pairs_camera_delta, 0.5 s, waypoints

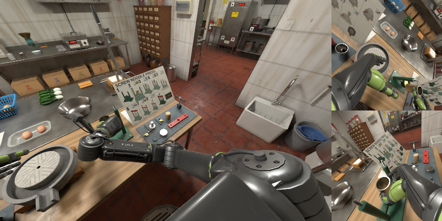R -294 53 563, -62 1 78, 67 -50 54, 29, tips 14 15 124, 14 73 125, 6 45 62, -10 43 55, -22 42 51. L -454 137 348, 42 -19 89, 85 -27 -46, 96, tips 15 12 123, 21 -106 124, 4 -106 125, -13 -107 122, -28 -104 102. Base. Camera 607, 0 -73 -68

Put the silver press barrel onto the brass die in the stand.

R: position x=-18 y=-10 z=+10 rotation rx=+0.0 ry=+2.1 rz=+2.1 grip=-16 thumb thumb_x=+3 thumb_y=+27 thumb_z=-6 index index_x=+4 index_y=-25 index_z=-7 middle middle_x=+0 middle_y=-1 middle_z=+1 ring ring_x=+0 ring_y=-1 ring_z=+0 little little_x=+1 little_y=+0 little_z=+0 | L: position x=+1 y=+0 z=+0 | base forward=+0 left=+0 turn_left=+0.0
